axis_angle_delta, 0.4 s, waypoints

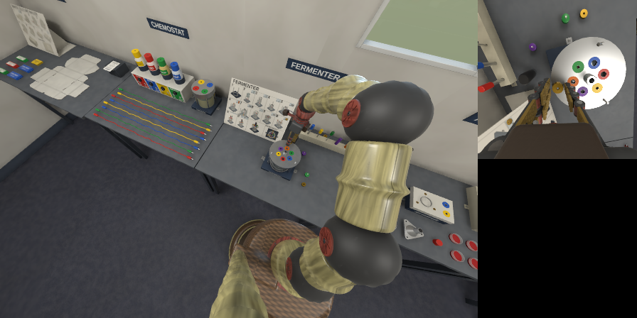R 593 149 957, -1 -1 -100, -97 25 1, 32. Base. Camera 36 218 1722, 40 17 -90, 40 -92 0

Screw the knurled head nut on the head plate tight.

position: 0.1 0.0 -0.1; rotation: 0.01 0.01 1.00 52.4
base: 0.0 0.0 0.0
